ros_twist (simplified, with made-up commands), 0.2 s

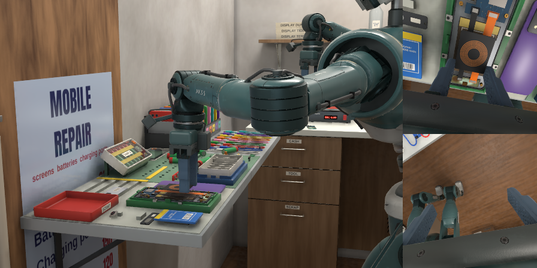R 346 -348 1101, 1 0 -100, 0 -100 0, 110. L 361 384 948, 1 0 -100, 26 -96 0, 45. Base. Camera -188 1239 1230, 51 -84 -17, -86 -52 -1

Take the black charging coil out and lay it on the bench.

right_twist: {linear: {x: 0.000, y: 0.000, z: 0.000}, angular: {x: 0.00, y: 0.00, z: 0.00}}
right_gripper: {position: 0.110}
left_twist: {linear: {x: 0.000, y: 0.000, z: 0.000}, angular: {x: 0.00, y: 0.00, z: 0.00}}
left_gripper: {position: 0.034}
cmd_vel: {linear: {x: 0.000, y: 0.000}, angular: {z: 0.00}}
